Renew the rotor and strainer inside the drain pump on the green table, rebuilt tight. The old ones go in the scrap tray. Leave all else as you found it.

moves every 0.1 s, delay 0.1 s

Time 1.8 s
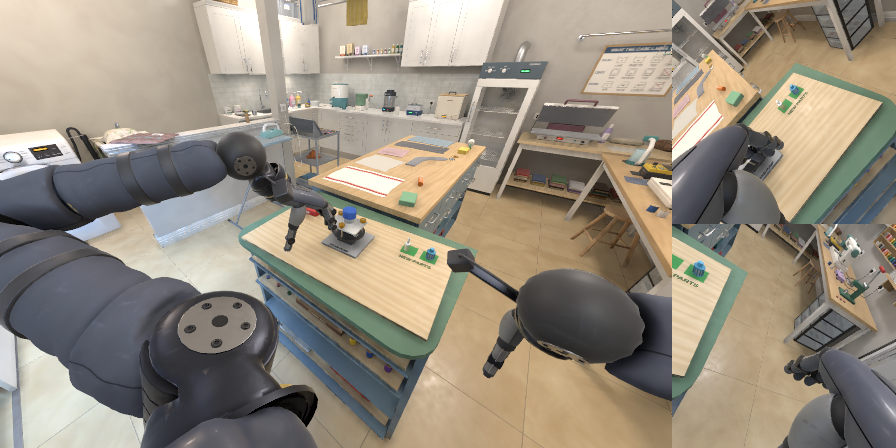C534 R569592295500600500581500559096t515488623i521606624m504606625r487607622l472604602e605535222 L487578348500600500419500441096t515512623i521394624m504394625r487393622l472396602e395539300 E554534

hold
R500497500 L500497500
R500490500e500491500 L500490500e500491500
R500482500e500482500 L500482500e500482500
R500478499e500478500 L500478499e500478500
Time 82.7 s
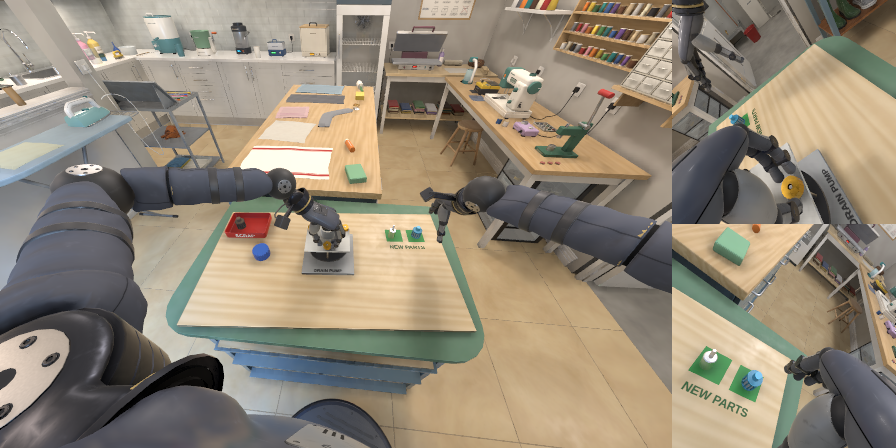C546 R575621364500600500514500599096t515488623i521606624m504606625r487607622l472604602e611554271 L494628351499600500402499518024t515472624i524433625m506433625r490458556l478459551e404560322 E522546

L501500500500546500500t500502500i500499500m500499500r500501504l501502505
L501499499500550500500m501499500r500502507l500501504e538505520
L501496498500551500500r500500504l500501503
L501495499500551501500r500500504l500500502e542498516
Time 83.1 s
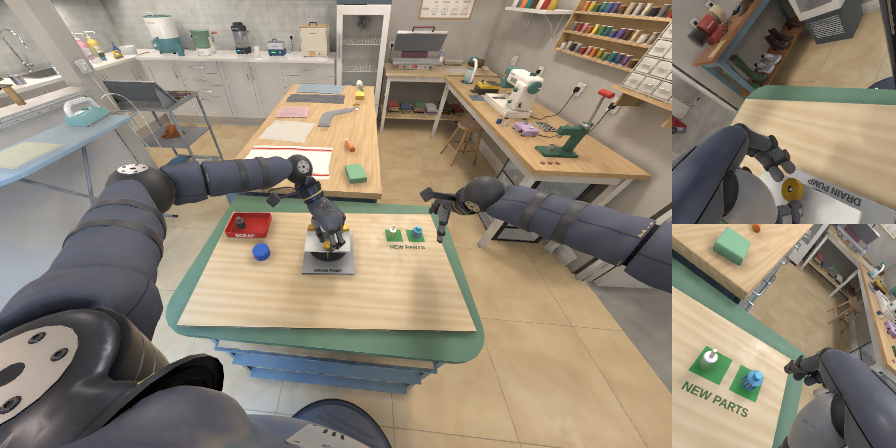C546 R575621364500600500514500599096t515488623i521606624m504606625r487607622l472604602e610554270 L494627351501600500439500579027t515474624i524432625m506432625r490459562l478460555e419563329 E522546

L500497499500551501500t500501500r500500502e545498515
L499499500501551501500r500500502l501500502
L498500500501550501500r500500502e538496509
L499501501501550501500l501500502
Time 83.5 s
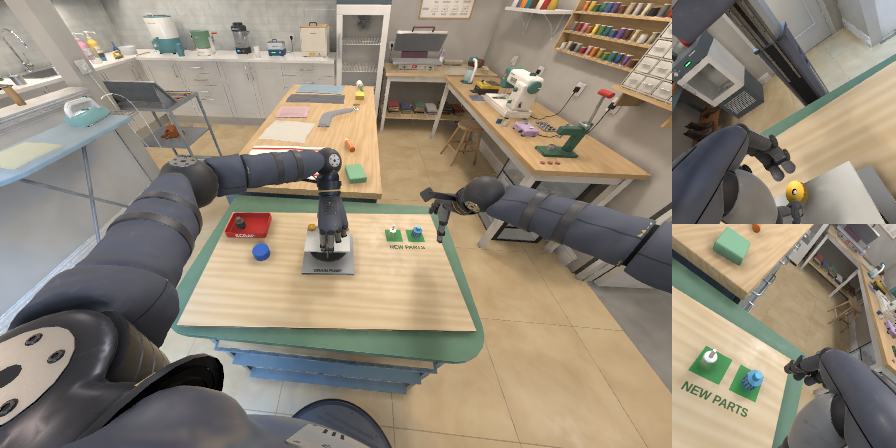C546 R575621364500600500514500599096t515488623i521606624m504606625r487607622l472604602e610554270 L494626350501600499511500599028t515475624i524432625m507432625r490459565l478460558e436562334 E522546

L499504501501551501500r500501501
L499507501501548501500r500501501e525493503
L500508501501540501500l500500501e519490502
L500506501501528500500e510494501
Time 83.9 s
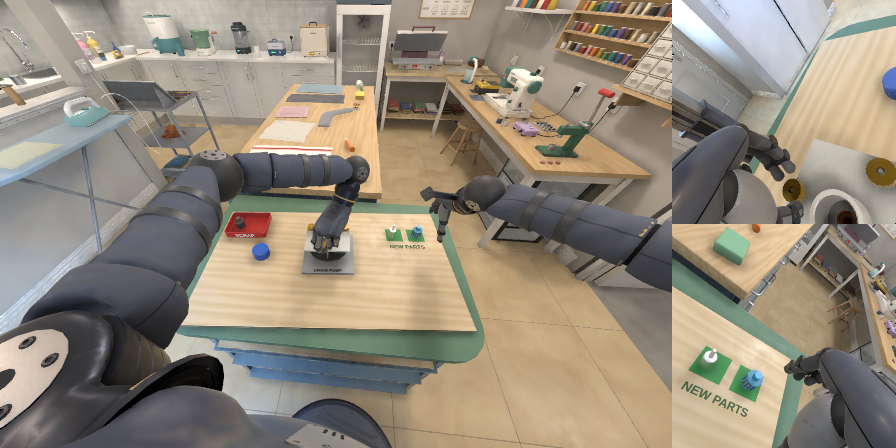C546 R575620364500600500514500599096t515488623i521606624m504606625r487607622l472604602e610554270 L493628351500600500568500574028t515475624i524432625m507432625r490460566l479460559e445560335 E522546

L500504500500514500500e504497500
Le502499500
L500500501
hold
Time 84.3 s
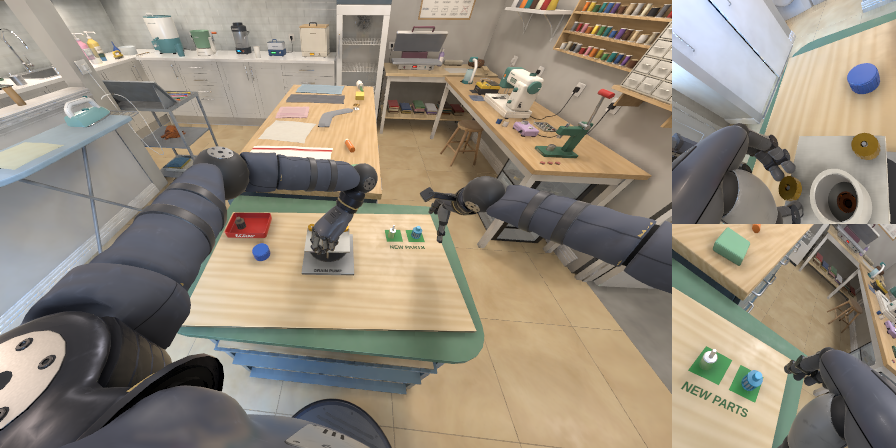C546 R575621364500600500514500599096t515488623i521606624m504606625r487607622l472604602e610554271 L494629351500600500580500560028t515475624i524432625m507432625r490460566l478461559e448559336 E522546

Lt500496500i499503500m500504500
L500500500500498500500
L500500500500497500500i500503500m500504500
L500500500500497500500t500497500i500503500m500504500
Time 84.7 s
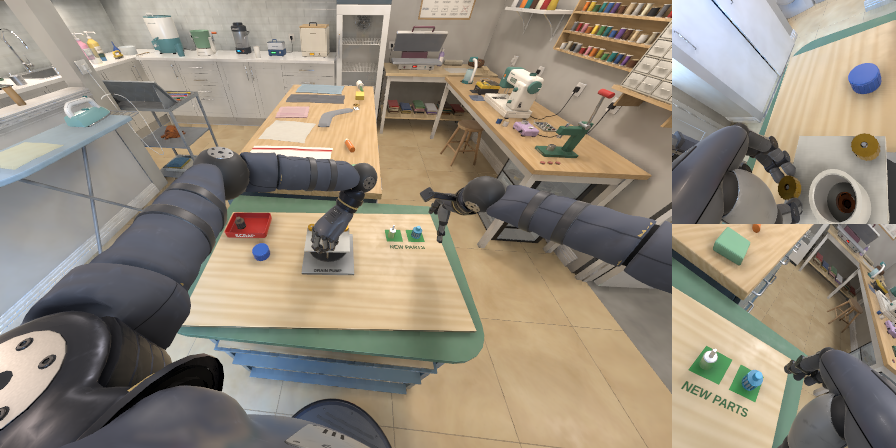C546 R575621364500600500514500599096t515488623i521606624m504606625r487607622l472604602e610554271 L494629351500600500579500562021t515472624i523435625m507436625r490460566l478461559e448559336 E522546

L500500500500497500500t500497500i500503500
Lt501500500i500499500m500501500
L500500500500493500500t501493498i500502499m499503498r500500498l501500499
L500500500500481500500t502486496i499505498m499507497r500500497l501500497
